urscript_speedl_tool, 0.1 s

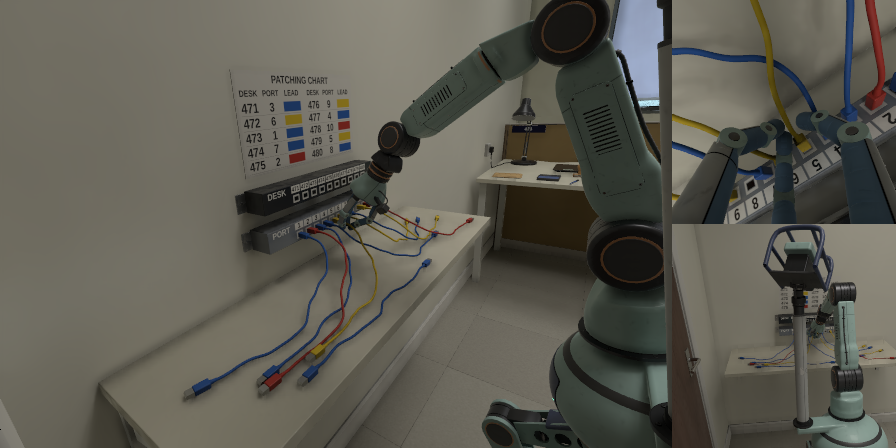R 17 298 847, -49 85 20, -85 -52 13, 11, tips 0 -8 147, 20 11 146, -8 5 147. Base. Camera 413, -2 33 94, 100 6 0

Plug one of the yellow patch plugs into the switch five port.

speedl(in_tool([0.016, -0.006, 0.017, -0.16, -0.11, 0.13]), a=5)
rq_move(237)
set_thumb([0.000, 0.000, 0.000])
set_index([0.000, 0.000, 0.000])
set_middle([0.000, 0.000, 0.000])
set_base([0.000, 0.000, 0.00])
